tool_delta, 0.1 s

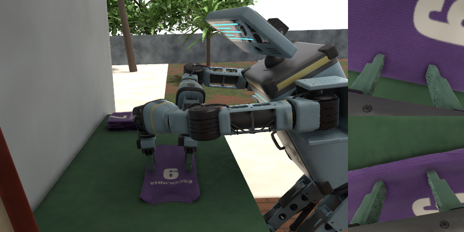R 40 514 1129, -9 100 0, 1 0 -100, 60. L -100 513 1126, 9 100 1, 0 1 -100, 61. Base. Camera 539, -1 27 96, 100 3 0

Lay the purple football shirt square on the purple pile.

R500500504 L500501504 B500500500
